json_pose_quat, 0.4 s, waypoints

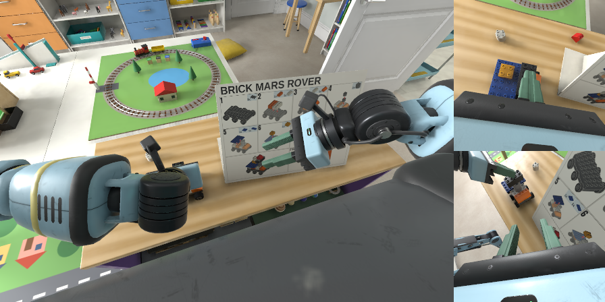R 378 -188 185, 30 67 -68, 91 -42 -1, 41. L 437 29 128, 67 -4 -74, -5 -100 1, 0. Base. Camera 180 -22 544, 54 -17 -82, -30 -95 0
{"right": {"position": [0.378, -0.188, 0.185], "rotation": [0.220, -0.773, -0.492, -0.335], "gripper": 0.041}, "left": {"position": [0.437, 0.029, 0.128], "rotation": [0.015, 0.933, -0.019, 0.360], "gripper": 0.000}, "base": [0.000, 0.000, 0.000]}

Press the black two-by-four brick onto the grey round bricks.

{"right": {"position": [0.380, -0.188, 0.186]}, "left": {"position": [0.449, 0.036, 0.153], "rotation": [0.010, 0.939, -0.022, 0.342]}}
